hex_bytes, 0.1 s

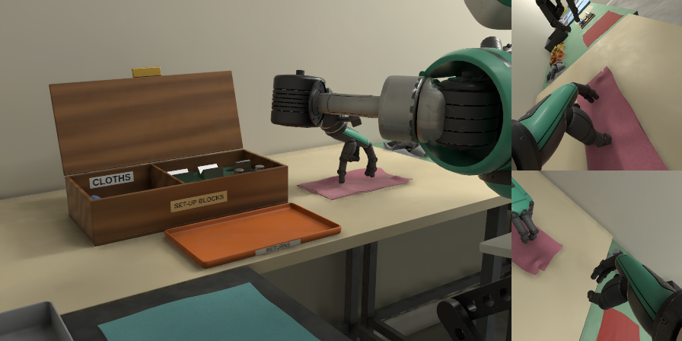R 495 302 1477, -1 100 0, -53 0 85, 22, tips 15 28 124, 23 66 125, 6 65 125, -10 40 66, -22 39 60. L 249 408 1397, 1 100 2, -84 2 -54, 78, tips 15 0 124, 23 -93 125, 6 -93 125, -10 -41 66, -21 -39 60. Base. Camera 434, 0 27 96, 100 1 0

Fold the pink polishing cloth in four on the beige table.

800800800800800800C4680080080080080080080080080080080080080080080080080080080080080031B800800800800800800800800800800800800800800800800800800
